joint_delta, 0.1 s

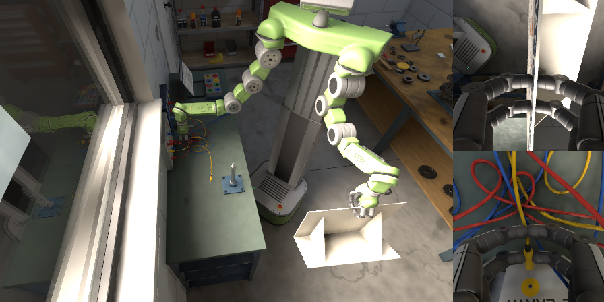R joints 44 23 2 67 145 109 54, 435 -532 44, 4 -3 -100, 68 73 0, 0, tips 18 -6 130, 18 5 130, -18 10 129, -18 -10 129. L joints 46 -19 89 46 114 155 -66, 365 492 280, 0 1 -100, 70 72 1, 0, tips 18 13 129, 18 -2 128, -18 -2 129, -18 13 129. Torso joints 807. Base. Camera 1071 376 1250, -48 -41 -78, -64 77 -1

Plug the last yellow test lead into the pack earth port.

R500522491476509478526500t500520483i500471473m500470477r500530477 L500498501503500500500500t500489492i500516486m500516487r500482487 B500500500
